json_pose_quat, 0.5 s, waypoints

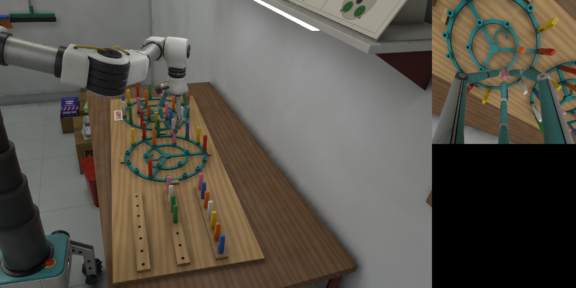R 603 20 96, -4 -3 -100, -6 100 -3, 25, tips 0 -20 199, 17 9 199, -16 8 199. Base. Camera 436 -1111 769, 24 81 -54, 97 -24 7
{"arm": {"position": [0.603, 0.020, 0.096], "rotation": [0.018, 0.032, -0.999, 0.014], "gripper": 0.025, "thumb": [0.000, -0.020, 0.199], "index": [0.017, 0.009, 0.199], "middle": [-0.016, 0.008, 0.199]}, "base": [0.000, 0.000, 0.000]}

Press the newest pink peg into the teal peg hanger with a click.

{"arm": {"position": [0.602, 0.022, 0.110], "rotation": [0.000, 0.032, -1.000, 0.001], "gripper": 0.027, "thumb": [0.000, -0.020, 0.200], "index": [0.018, 0.010, 0.200], "middle": [-0.017, 0.009, 0.199]}}
